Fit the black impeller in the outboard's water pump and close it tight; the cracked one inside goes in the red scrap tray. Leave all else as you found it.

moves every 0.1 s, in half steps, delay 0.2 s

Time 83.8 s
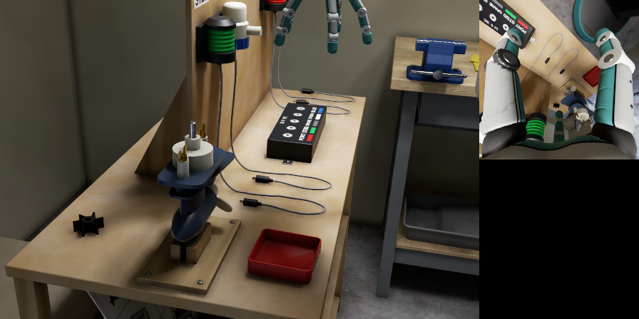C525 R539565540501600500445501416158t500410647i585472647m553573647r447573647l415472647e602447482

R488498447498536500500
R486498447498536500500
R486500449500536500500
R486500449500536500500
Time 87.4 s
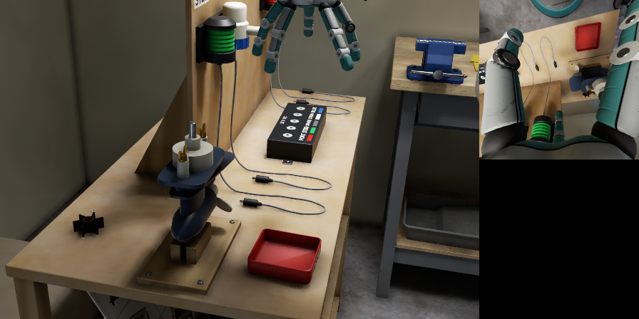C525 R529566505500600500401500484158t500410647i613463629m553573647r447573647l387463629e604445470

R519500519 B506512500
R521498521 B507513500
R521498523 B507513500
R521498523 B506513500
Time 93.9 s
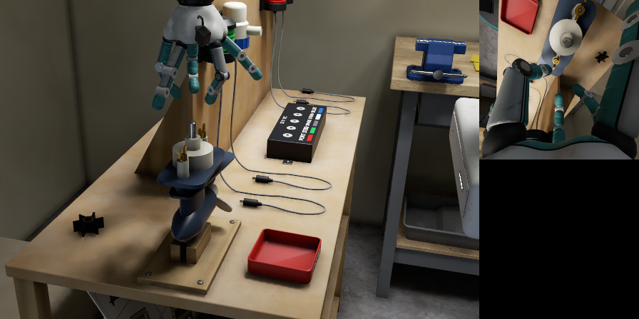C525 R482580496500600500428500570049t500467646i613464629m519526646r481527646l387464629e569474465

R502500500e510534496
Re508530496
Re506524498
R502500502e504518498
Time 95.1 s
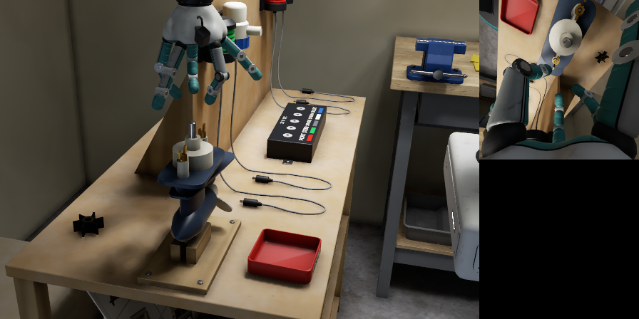C525 R482581496500600500428500570049t500467646i613464629m519526646r481527646l387464629e572484464

R504558506
R504548504
R504530502
R504512508
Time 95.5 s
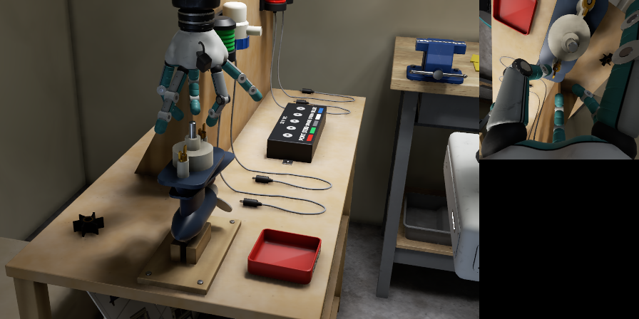C525 R483593497500600500428500570049t500467646i613464629m519526646r481527646l387464629e569485465

R501502516
R495500522
R487500523
R479498515
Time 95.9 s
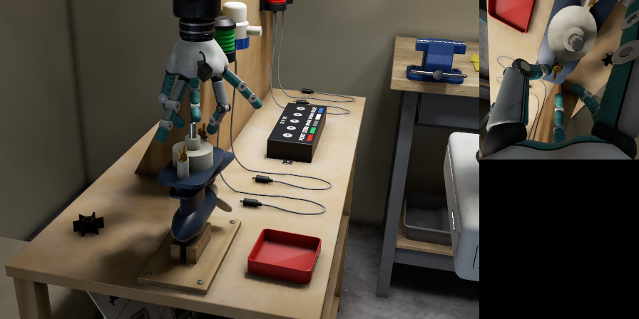C525 R482594500500600500428500570049t500467646i613464629m519526646r481527646l387464629e567487467

R472496505
R472498491
R475498475t500504499
R490500464
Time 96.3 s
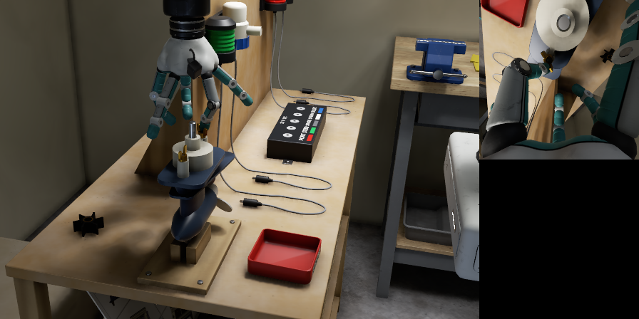C525 R477594502501600500428501569051t500466647i613464629m519526646r481527646l387464629e563489468

R504498464
R521498471
R533498482t500496501
R538498500500500500500t500494502
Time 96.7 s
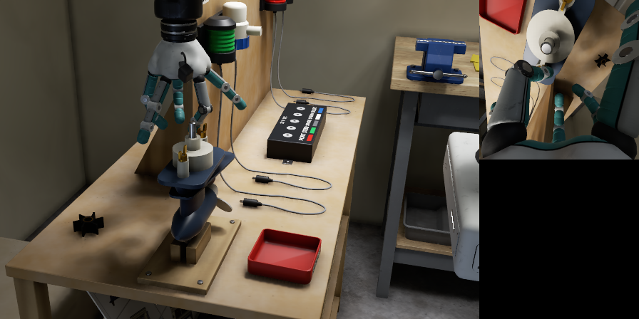C525 R477594495500600500428500569046t500472645i613464629m519526646r481527646l387464629e564488465

R535500516t500494502
R521500527t500495502
R508498534t500497501
R491498530
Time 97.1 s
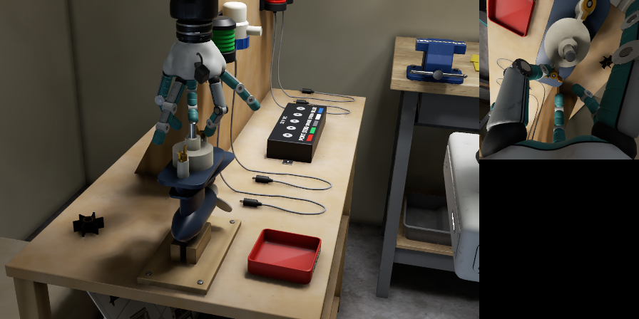C525 R483594497500600500428500570051t500465647i613464629m519526646r481527646l387464629e568486465

R479498523t500502499
R470498509t500504499
R470498493t500505498
R475498477t500506498
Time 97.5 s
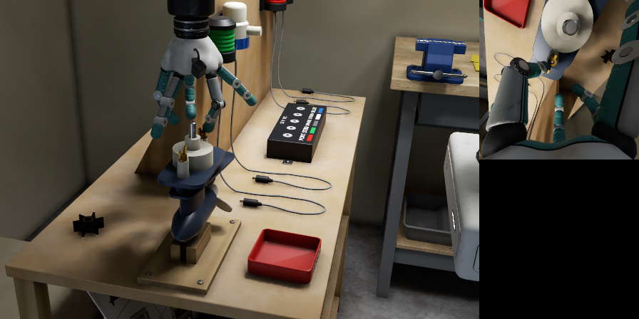C525 R479594502501600500428501569053t500462648i613464629m519526646r481527646l387464629e564488468

R482498463
R500498462t500504499
R519500467
R529500481t500497501
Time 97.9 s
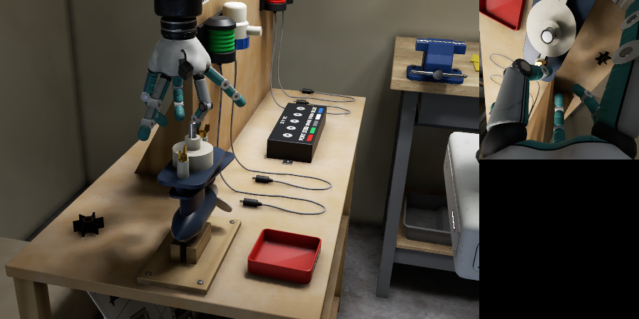C525 R475594497500600500428500569047t500471645i613464629m519526646r481527646l387464629e563489466

R532498493t500495502
R528500503t500494503
R522500507t500494502
Rt500495502
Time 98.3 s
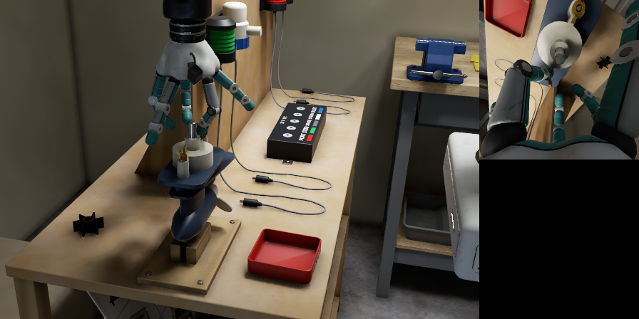C525 R480594495500600500428500569048t500470646i613464629m519526646r481527646l387464629e567486465

R506498504t500496501
hold
hold
Rt500501500
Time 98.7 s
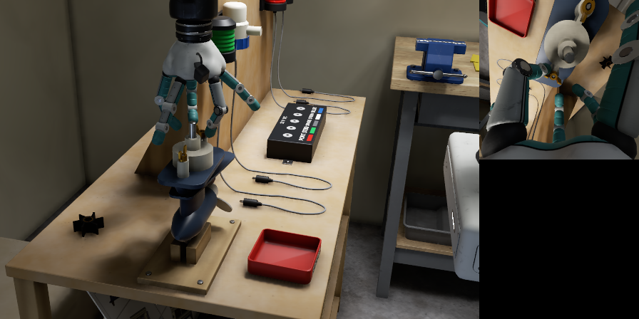C525 R482594495500600500428500569051t500464648i613464629m519526646r481527646l387464629e568486465

hold
Rt500502499
Rt500502499
Rt500503499
Rt500503499
R504498502
R506498510t500503499
R509500518t500503499
R507500524t500504499
R499498526
